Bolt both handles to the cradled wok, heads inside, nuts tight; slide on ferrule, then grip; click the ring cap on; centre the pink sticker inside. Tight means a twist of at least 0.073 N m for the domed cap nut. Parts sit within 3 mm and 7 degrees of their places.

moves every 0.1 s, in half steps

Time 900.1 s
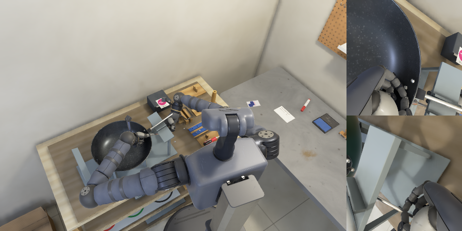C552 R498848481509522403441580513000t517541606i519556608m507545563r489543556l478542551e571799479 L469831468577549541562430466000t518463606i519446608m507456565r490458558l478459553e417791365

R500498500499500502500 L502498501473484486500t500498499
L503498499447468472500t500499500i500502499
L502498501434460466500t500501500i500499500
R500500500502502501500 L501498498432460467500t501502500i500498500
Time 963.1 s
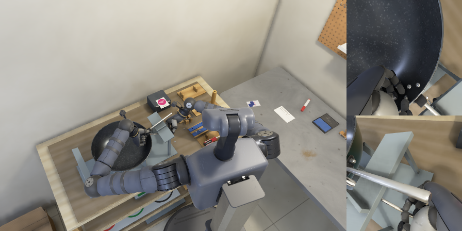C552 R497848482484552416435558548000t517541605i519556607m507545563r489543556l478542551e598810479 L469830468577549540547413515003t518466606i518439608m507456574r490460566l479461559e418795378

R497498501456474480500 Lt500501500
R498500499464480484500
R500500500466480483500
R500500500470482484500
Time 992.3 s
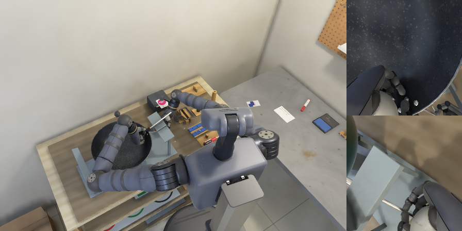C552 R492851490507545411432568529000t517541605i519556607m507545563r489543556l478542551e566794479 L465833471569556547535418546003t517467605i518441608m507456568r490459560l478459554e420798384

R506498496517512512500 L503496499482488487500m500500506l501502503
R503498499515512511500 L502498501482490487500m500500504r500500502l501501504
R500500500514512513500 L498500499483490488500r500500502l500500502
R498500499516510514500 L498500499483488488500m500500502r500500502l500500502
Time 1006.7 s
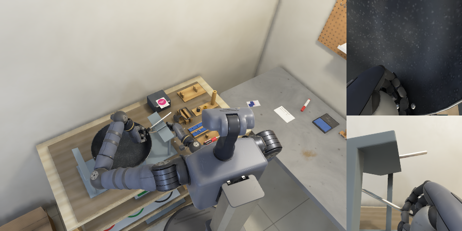C552 R490851492418548532489434574000t517541605i519555607m507545563r489543556l478542551e606843429 L465833472571553546512425565000t517464605i519447607m506456571r490460563l479461557e422800389

Lm500500497r500500497l501499497
hold
Lm500500497r500499498l500499498
hold
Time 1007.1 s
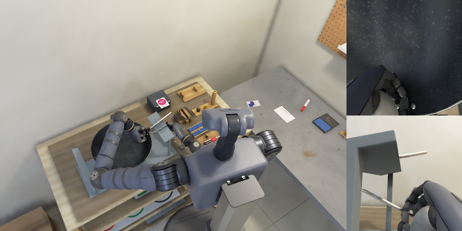C552 R490851492418548532489433574000t517541605i519555607m507545563r489543556l478542551e606843429 L465833472571553547512425565000t517464605i519447608m506456567r491459560l479460554e422800389

hold
R498498499492494494500e512494527 L502500501506504505500i501503498r499499499l500499499
R498496499482488487500 L502500501511508509500
R500496500478484486500 L502502501513510510500
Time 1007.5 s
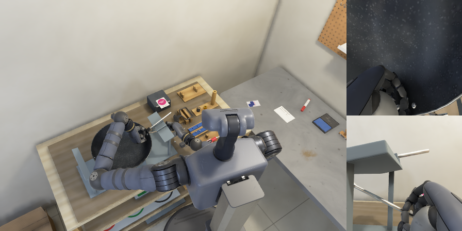C552 R490851492420555523481441578000t517541605i519555607m507545563r489543556l478542551e609841436 L465833471571553547518423561000t517464605i519446608m506456566r490458559l479459553e421800388

R500498500477484483500 L502502501514510508500
R498498499477484483500 L502502501514510508500
R498498499477484483500 L502500501515510511500
R498496499473482481500 L502502501518512513500
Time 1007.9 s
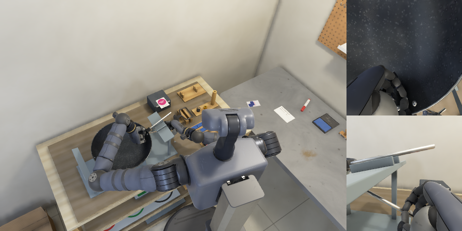C552 R490852491426567503466458584000t517541605i519555607m507545563r489543556l478542551e613831455 L465833472570553547528418550000t517464605i519446607m506456566r490458559l479459553e421799386

R498496499465476475500 L502502501522514514500
R498496499460472473500 L502502501525516518500
R499496502461474474500 L502502501525516518500
R499496502467478476500 L502502501520514514500
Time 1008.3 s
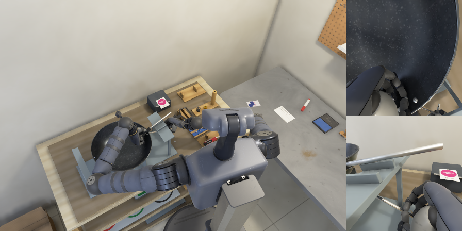C552 R491852490442577471445490583000t517541605i519555607m507545563r489543556l478542551e612810477 L465833472569553549543415532000t517464605i519446607m506456566r490458559l479459553e419798381

R500496500470480478500e466394566 L502500501518512513500
R498496499471482481500 L501500498517510512500
R498496504473484481500 L500500500517510512500
R500496504473484481500e462452520 L502502501517512512500
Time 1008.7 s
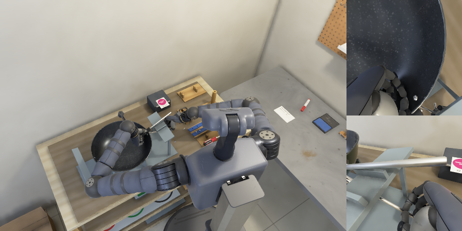C552 R491852490459576450435515575000t517541605i519555607m507545563r489543556l478542551e604790489 L465833472568553550552417517000t517464606i519446607m506456566r490458559l479459553e419797378

R500496504467480476500e460500502 L500502500520514514500
R497498501460474473500 L500500500525514518500
R498500499458472472500 L500500500527516519500e494484475
R499498497462476476500e425520486 L500500500521514516500
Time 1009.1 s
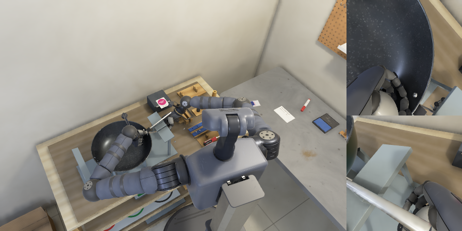C552 R492852490485564425430547554000t517541605i519555607m507545563r489543556l478542551e593791488 L465834472568553551563423496000t517464606i519446607m506456566r490458559l479459553e418795373

R499498497472482483500 L500500500517510512500
R499498497480486486500 L503500499514508508500
R498498499482488487500 L503500499512508508500
R498498499482488487500 L503500499510508507500
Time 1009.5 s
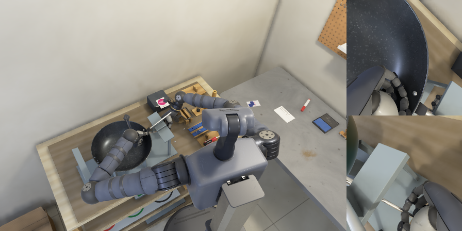C552 R492851489500551414431562537000t518541605i519555607m507545563r489543556l478542551e580793485 L465833472567552552568428485000t517464606i519446607m506456566r490458559l479459553e417793369

R498500499482488487500 L502502501509506509500
R498500499482488487500 L502502501511506509500
R498500499483488488500 L502502501512508508500
R499500497490494493500
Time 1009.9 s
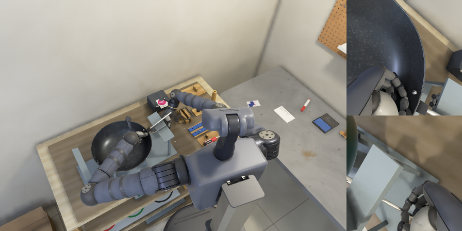C552 R492851489511540409434572523000t518541605i519555607m507545563r489543556l478542551e562791478 L464833472567552553571434476000t517464605i519446608m506456566r490458559l479459553e417792367

R499498497496498498500
hold
L504500500
hold
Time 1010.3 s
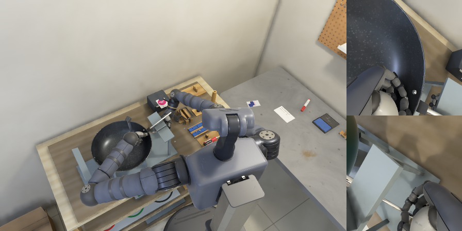C552 R493850489512539409434572522000t518541605i519556607m507545563r489543556l478542551e559791476 L464833472567552553571434475000t517464605i519446608m506456566r490458559l479459553e417792367

R498500499
L502502501495496498500t501498500i500503499
L502500501471480481500t500499500i500501500
L502500501447464463500t500501500i500499500
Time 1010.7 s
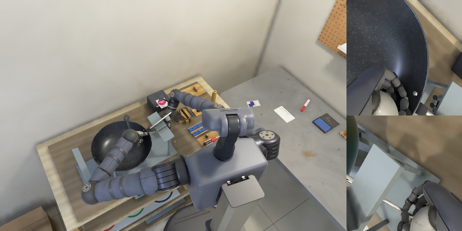C552 R493850489512539409434572522000t518541605i519556607m507545563r489543556l478542551e559791477 L464833472567553552566425492000t517464605i519446608m506456566r490458559l479459553e417793369

L502498501432456452500t500502500i500497500
R499502502502502501500 L503498499428456450500t500504500i500496500
R499502502508506506500 L503496499445466462500
R502500501515510511500 L503496499467480476500
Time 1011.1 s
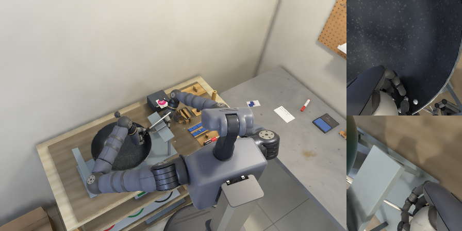C552 R492851489508543410433569527000t518541605i519555607m507545563r489543556l478542551e564792479 L465833471569553548535416542004t517468605i519442608m506456566r490458559l479459553e420798382

R504498500518512513500 L504496500477486483500t500499500i499497500m500500502r500500502l500500501
R503498497518512513500 L503496499480486486500m500500505r500500503l500501504
R501498498518512513500 L500498500480488486500t501499501m500500505r500500503
R500500500518512515500e558496517 L498500499480488486500m500500504l501502503
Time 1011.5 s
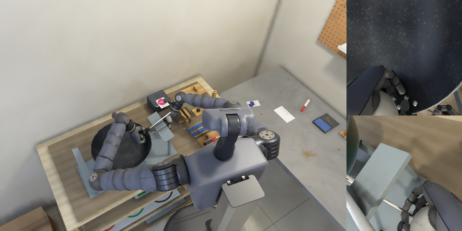C552 R492851489496555417430558542000t518541605i519555607m507545563r489543556l478542551e580793485 L465833471571553547522421557004t517467606i518440608m506457571r490458562l478460557e421799386

R502500501518512515500 L500500500480488486500r500500502l501501502
R503498499523516517500 L502498501485490489500m500500502r500500502
R503500499535524525500 L502498501492494494500r500500502l500500502
R504500500545530531500
